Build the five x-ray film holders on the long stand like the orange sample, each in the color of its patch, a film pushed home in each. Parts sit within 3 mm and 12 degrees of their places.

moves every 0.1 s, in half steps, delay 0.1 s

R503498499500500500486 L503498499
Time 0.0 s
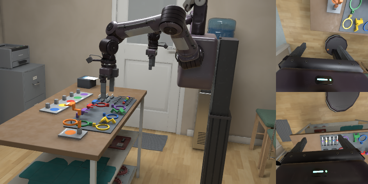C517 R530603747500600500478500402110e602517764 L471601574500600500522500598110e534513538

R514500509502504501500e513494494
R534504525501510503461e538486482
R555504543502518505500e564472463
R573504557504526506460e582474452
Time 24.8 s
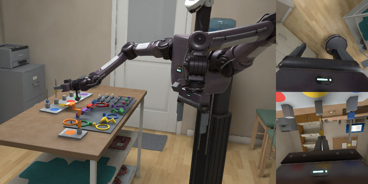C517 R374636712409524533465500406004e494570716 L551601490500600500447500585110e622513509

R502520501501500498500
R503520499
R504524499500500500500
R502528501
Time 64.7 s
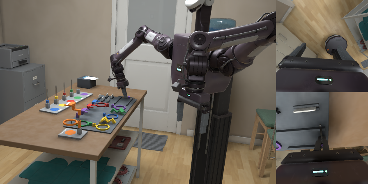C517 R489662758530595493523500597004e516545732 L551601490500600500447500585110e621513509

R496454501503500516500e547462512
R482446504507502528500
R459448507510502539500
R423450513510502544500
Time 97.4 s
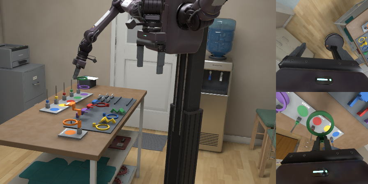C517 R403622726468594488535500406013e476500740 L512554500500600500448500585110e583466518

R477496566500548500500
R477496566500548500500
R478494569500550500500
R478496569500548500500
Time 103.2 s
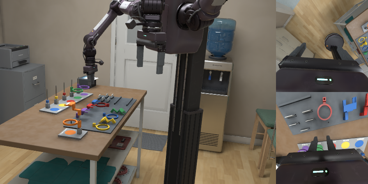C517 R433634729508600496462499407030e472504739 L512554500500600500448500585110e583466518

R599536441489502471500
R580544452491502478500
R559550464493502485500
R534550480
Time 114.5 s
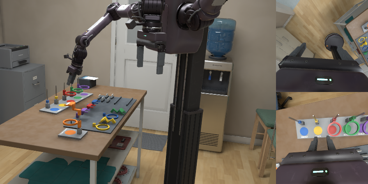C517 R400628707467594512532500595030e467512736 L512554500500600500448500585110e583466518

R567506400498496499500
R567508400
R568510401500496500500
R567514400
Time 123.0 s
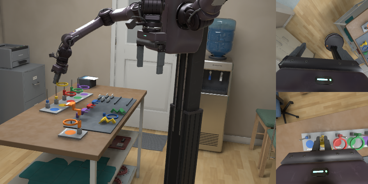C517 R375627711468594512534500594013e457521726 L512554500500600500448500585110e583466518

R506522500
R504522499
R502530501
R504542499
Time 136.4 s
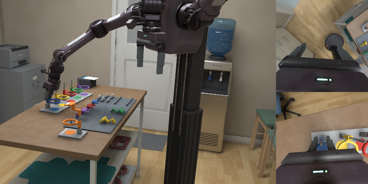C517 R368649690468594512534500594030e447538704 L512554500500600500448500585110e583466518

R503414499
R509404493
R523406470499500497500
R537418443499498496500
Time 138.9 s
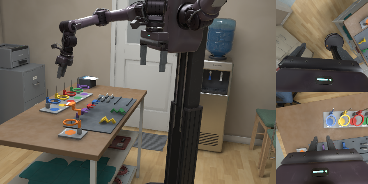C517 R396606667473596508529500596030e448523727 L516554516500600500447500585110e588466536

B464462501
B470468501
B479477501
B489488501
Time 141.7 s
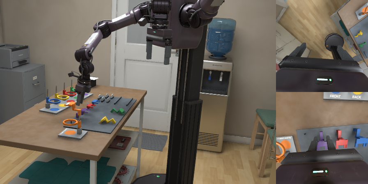C517 R423644655480598505523499597030e450541717 L522554543500600500447500585110e593466563

R501520504
R501504503
hold
hold
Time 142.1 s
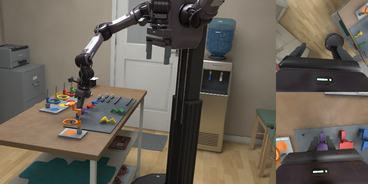C517 R423650655480598505522500597030e451543715 L522554543500600500447500585110e593466563

hold
hold
R499498504
hold
R501498504
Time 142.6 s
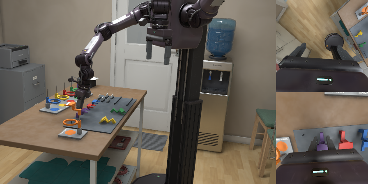C517 R423650655480598505522500597030e451543715 L522554543500600500447500585110e593466563

hold
hold
hold
R497518501
R493536502
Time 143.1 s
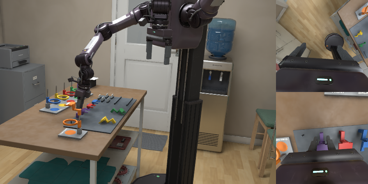C517 R423650655480598505522500597030e451543716 L522554543500600500447500585110e593466563

R492538504
R494530504
R496526505
R497522503
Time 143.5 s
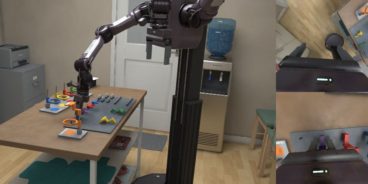C517 R421658655480598505523500597030e453547712 L522554543500600500447500585110e593466563

R499512502
hold
hold
R501498503500500500470
hold
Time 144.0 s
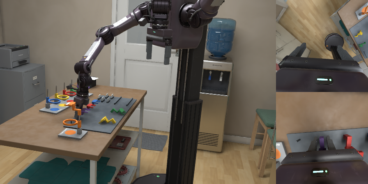C517 R421661656480598505522500597030e454548710 L522554543500600500447500585110e593466563

hold
hold
hold
hold
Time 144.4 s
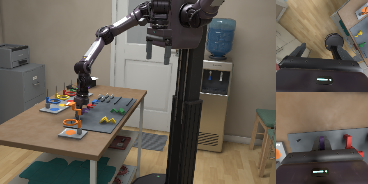C517 R421661656480598505522500597014e454548710 L522554543500600500447500585110e593466563

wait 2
R501470503
R500444506
R496432524
R494432547500502500500
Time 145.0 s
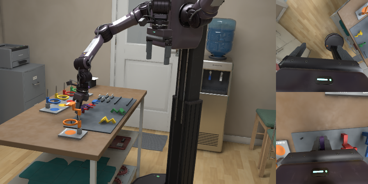C517 R421653656480598505522500597014e452546714 L522554543500600500447500585110e593466563

R489438579
R484446607501504498500
R481450616
R483452615500504500500
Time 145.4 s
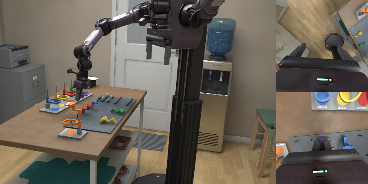C517 R417640675481598505525500597014e449537732 L522554543500600500447500585110e593466563

R483452615500504500500
R483452615499504497500
R481458614499504497500
R480464618
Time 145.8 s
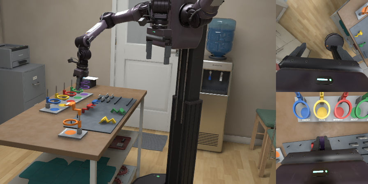C517 R413629701482598505527500596014e455527754 L522554544500600500447500585110e593466563

R481468621500504500500
R483472621
R481478622500504500500
R481482622501504498500
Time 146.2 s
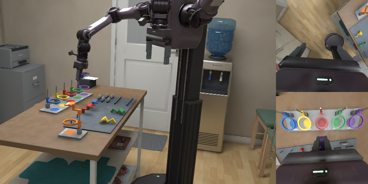C517 R409623728482598505530500595014e465519770 L522554544500600500447500585110e593466563

R483488621501504498500
R482492623500504500500
R481494622500504500500
R483494617500504500500
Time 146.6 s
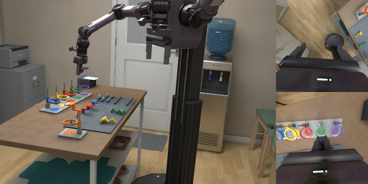C517 R404621755483598506533500594014e473513777 L522554544500600500447500585110e593466563

R487500599
R490510577500502500500
R496526543
R499534516
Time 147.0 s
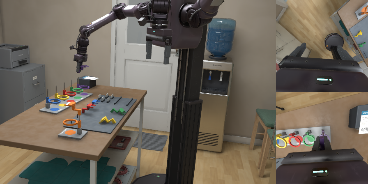C517 R400623775484599505535501594014e475512779 L522554544500600500447500585110e593466563

R501522503
hold
R504498499
hold
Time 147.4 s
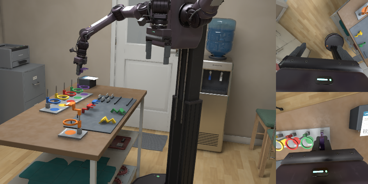C517 R400627776484598506535500594014e473514777 L522554544500600500447500585110e593466563

hold
hold
R503498497
hold
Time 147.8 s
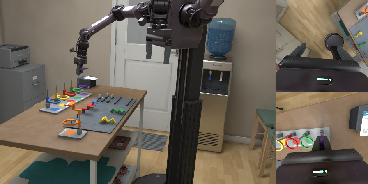C517 R400627776484598506535500594014e473514777 L522554544500600500447500585110e593466563

R503496497
hold
hold
hold
hold
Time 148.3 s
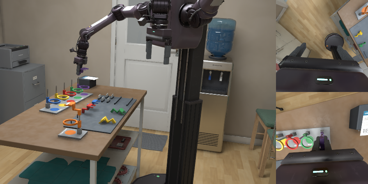C517 R400627776484598506535500594014e473514777 L522554544500600500447500585110e593466563

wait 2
R505508498
R506518496501500498500
R503522497
R501522498
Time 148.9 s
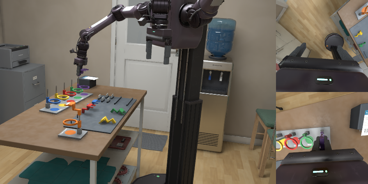C517 R401629776484599506535500594014e472515777 L522554544500600500447500585110e593466563

R502524501
R502524501
R502514501
hold
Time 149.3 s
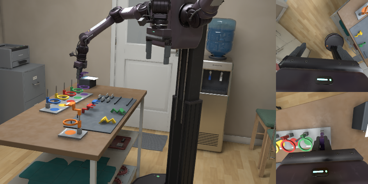C517 R400635776485599506535500594014e470519774 L522554544500600500447500585110e593466563

hold
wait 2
R503500499500500500519
hold
hold
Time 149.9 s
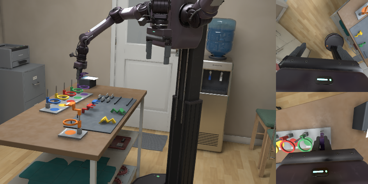C517 R400635776484599506535500594014e469519774 L522554544500600500447500585110e593466563

hold
hold
hold
hold
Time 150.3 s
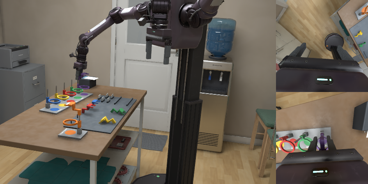C517 R400636776485599506535500594033e469519774 L522554544500600500447500585110e593466563

hold
R503464499
R506434496
R523428476501500503500
R544442452502498505500
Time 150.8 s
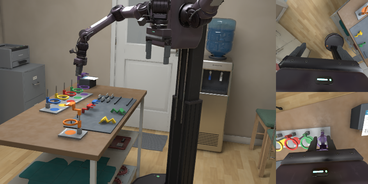C517 R401627775484599506535500594033e472515777 L522554544500600500447500585110e593466563

R560466430503496510500
R573492413502496511500
R579504407502496511500
R579506407503496510500
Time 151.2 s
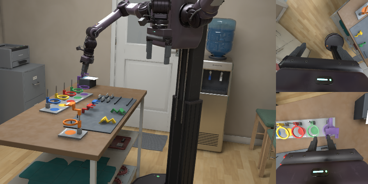C517 R415621758477597508532500595033e481507783 L522554544500600500447500585110e593466563

R579508407503494510500
R578510409502494511500
R580514409502496511500
R580518409502496511500
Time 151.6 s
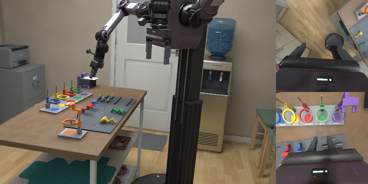C517 R432623738468594509529500596033e481507783 L522554544500600500447500585110e592466563

R578522411502496511500
R575524412503496510500
R575528412503496510500e445578445
R575534412502496511500e443590427
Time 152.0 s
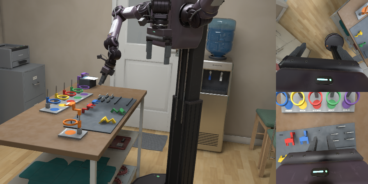C517 R449629717461591510526500597033e473517777 L522554544500600500447500585110e592466563

R573536413502494511500
R574536416505494510500
R571536417502496511500
R569536423500498511500
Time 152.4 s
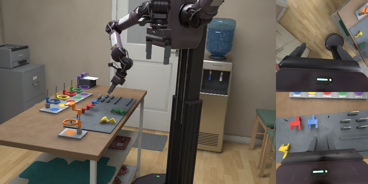C517 R465637697453587511522500598033e464541759 L522554543500600500447500585110e593466563

R558542436503498510500
R543550449
R519552469501498503500
R499548491499498502500
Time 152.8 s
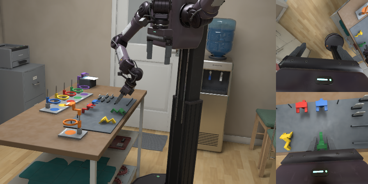C517 R477647684448584511520500598033e474564745 L523554543500600500447500585110e593466563

R493530502e463486453
R496510505e486494480 L501498504
Re497498497
hold
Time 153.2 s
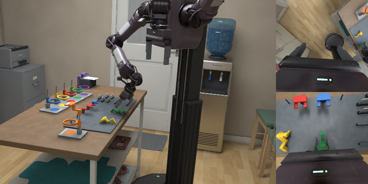C517 R476653684447584511520500598033e467562735 L522555543500600500447500585110e593466563

hold
hold
R497500501
R495502502
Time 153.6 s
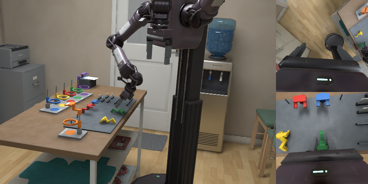C517 R476652684447584511520500598033e467562736 L522554543500600500447500585110e593466563

hold
hold
R503498503
hold
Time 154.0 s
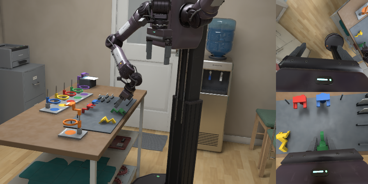C517 R475653684447584511520500598033e467562735 L522554543500600500447500585110e593466563

R499504504
R488518504
R482528504
R479528505
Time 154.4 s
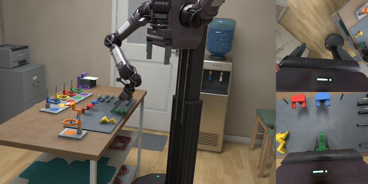C517 R474655684447584511520500598033e464560733 L522554543500600500447500585110e593466563

R483524507
R487520506
R492516506
hold
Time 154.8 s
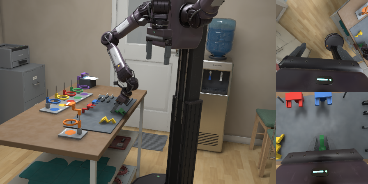C517 R470661685447584511520500598033e460557727 L522554543500600500447500585110e593466563

hold
R502498501500500500468
hold
hold
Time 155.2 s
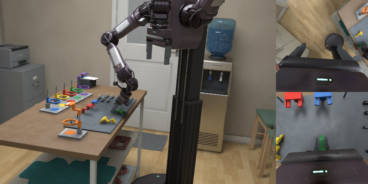C517 R470661685447584511520500598033e460556727 L522554543500600500447500585110e593466563

hold
R501500503
hold
hold
